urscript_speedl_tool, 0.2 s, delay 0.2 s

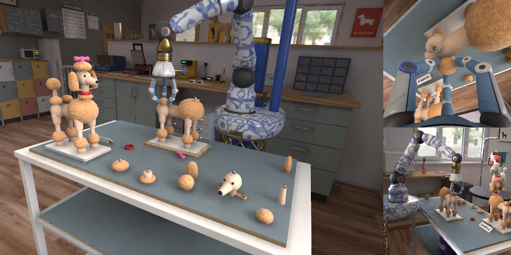R -103 180 897, 0 100 -1, 3 -1 -100, 33, tips 0 -25 145, 21 13 146, -21 12 145. Base. Camera 385, 2 31 95, 100 -5 0

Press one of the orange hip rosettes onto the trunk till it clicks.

speedl(in_tool([0.000, 0.000, 0.000, 0.00, 0.00, 0.00]), a=5)
rq_move(186)
set_thumb([0.000, -0.007, 0.001])
set_index([0.011, 0.010, 0.002])
set_middle([-0.010, 0.009, 0.002])
set_base([0.000, 0.000, 0.00])
